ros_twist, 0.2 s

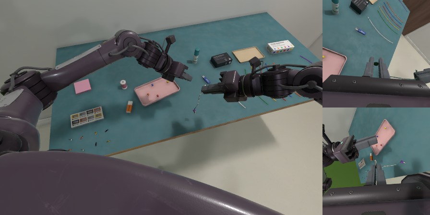R 498 -21 1019, 13 77 -63, 16 -64 -75, 3. L 574 57 974, 36 -63 -69, -45 -76 46, 11. Camera 121 21 1475, 49 16 -86, 31 -95 0

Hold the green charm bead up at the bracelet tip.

right_twist: {linear: {x: 0.000, y: 0.000, z: 0.000}, angular: {x: 0.00, y: 0.00, z: 0.00}}
right_gripper: {position: 0.000}
left_twist: {linear: {x: -0.022, y: -0.082, z: 0.091}, angular: {x: -0.48, y: 0.22, z: 0.43}}
left_gripper: {position: 0.009}
